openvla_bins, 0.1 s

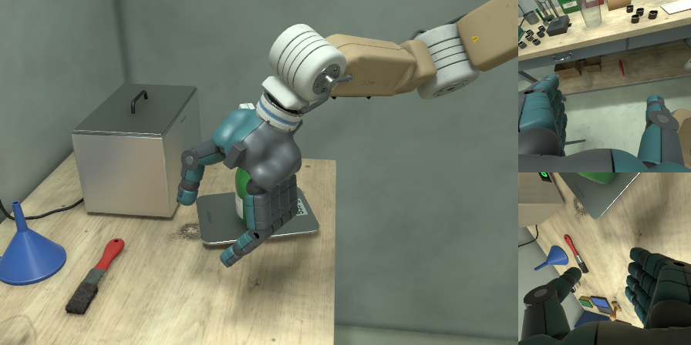R -59 64 776, -45 75 48, 76 60 -23, 89, tips 0 -59 181, 43 56 184, 14 56 184, -14 56 184, -43 56 184. L 436 437 148, -78 52 35, 20 -32 93, 156, tips 0 97 180, 43 -93 183, 14 -93 183, -14 -93 183, -43 -93 183. Camera 573, -1 -88 -48

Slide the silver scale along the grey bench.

128 127 127 128 128 128 146 128 128 128 128 128 128 128 128 128 128 128 128 128 128 128 128 128 128 128 128 128 255 128 128 128 128 128 128 128 128 128 128 128 128 128 128 128
